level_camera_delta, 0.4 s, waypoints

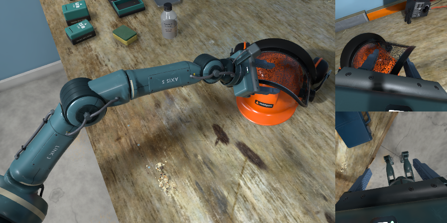R -155 516 -17, 0 100 0, -35 0 -94, 110. L 235 611 592, 86 46 23, 5 38 -93, 63. Camera 827, -6 78 63, 100 8 0

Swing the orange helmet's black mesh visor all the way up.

R500500500 L499502500494499502537
